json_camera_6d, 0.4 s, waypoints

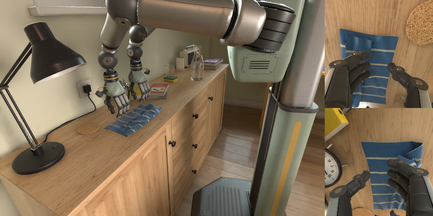R -122 -57 995, 4 90 43, 86 19 -48, 34, tips 0 -27 145, 23 25 146, 0 25 146, -23 25 147. L -205 17 862, 6 91 42, -86 -16 48, 34, tips 0 27 145, 23 -25 147, 0 -25 146, -23 -25 146. Base. Camera 667, -6 -90 -43
{"right": {"position": [-0.122, -0.057, 0.995], "rotation": [0.512, -0.388, 0.766, 0.858, 0.192, -0.476], "gripper": 0.034, "thumb": [0.000, -0.027, 0.145], "index": [0.023, 0.025, 0.146], "middle": [0.000, 0.025, 0.146], "ring": [-0.023, 0.025, 0.147]}, "left": {"position": [-0.205, 0.017, 0.862], "rotation": [-0.504, 0.388, -0.772, -0.862, -0.164, 0.480], "gripper": 0.034, "thumb": [0.000, 0.027, 0.145], "index": [0.023, -0.025, 0.147], "middle": [0.000, -0.025, 0.146], "ring": [-0.023, -0.025, 0.146]}, "base": [0.000, 0.000, 0.000]}

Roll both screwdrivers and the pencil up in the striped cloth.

{"right": {"position": [-0.119, -0.013, 1.018], "rotation": [0.505, -0.391, 0.769, 0.862, 0.182, -0.474], "gripper": 0.034, "thumb": [0.000, -0.027, 0.145], "index": [0.023, 0.025, 0.146], "middle": [0.000, 0.025, 0.146], "ring": [-0.023, 0.025, 0.147]}, "left": {"position": [-0.205, 0.057, 0.890], "rotation": [-0.504, 0.383, -0.774, -0.862, -0.159, 0.482], "gripper": 0.034, "thumb": [0.000, 0.027, 0.145], "index": [0.023, -0.025, 0.147], "middle": [0.000, -0.025, 0.146], "ring": [-0.023, -0.025, 0.146]}, "base": [0.000, 0.000, 0.001]}
